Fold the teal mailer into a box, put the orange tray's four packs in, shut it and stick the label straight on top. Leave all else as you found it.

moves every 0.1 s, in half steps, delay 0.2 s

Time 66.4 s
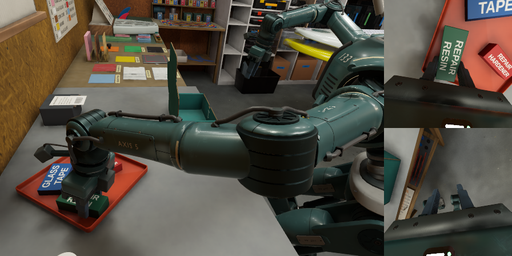C533 R572581485486599510559501581040e648514511 L454611333482598504522500597041e531540301

L514432511
L524424515
L550428529500496500500
L575440546500492500500
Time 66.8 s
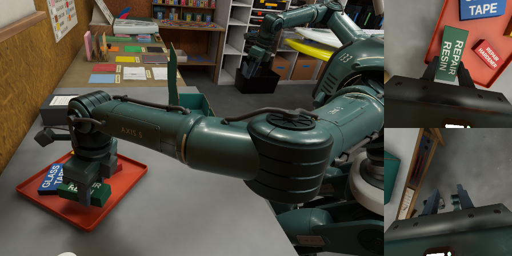C533 R572581485486599510559500581040e648514511 L457600334482598504522500597041e533539299

L593456555500490500500
L602472560500490500500
L607484563501490498500
L608492564501490498500
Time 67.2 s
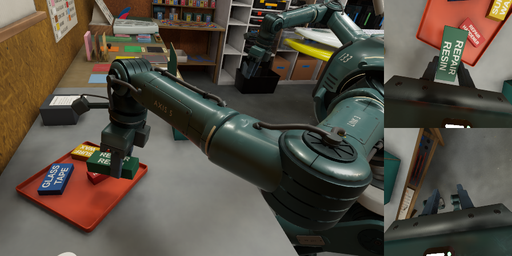C533 R572581485486599510559500581040e648514511 L474588344482598503517500599041e538540293

L610496565501490498500
L609496567501492498500
L607496570499492497500
L603498577501490498500e466468538
